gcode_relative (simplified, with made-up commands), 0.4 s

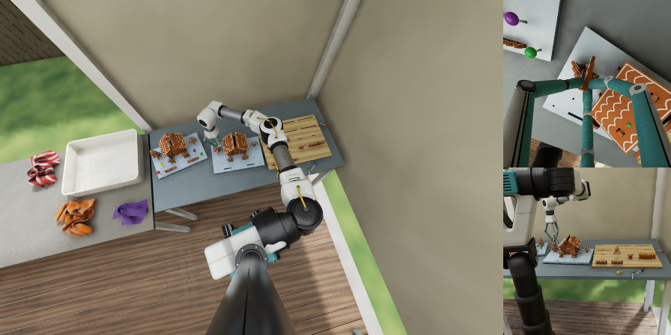R 648 -43 108, 1 2 -100, -21 -98 -2, 1, tips 0 -11 198, 4 3 198, -4 3 198. Base. Camera 29 -28 1188, 33 -14 -93, -40 -92 0

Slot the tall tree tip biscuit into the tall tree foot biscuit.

G91 G1 X-0.8 Y-0.2 Z-1.0 A0.0 B0.0 C0.0 S20.1
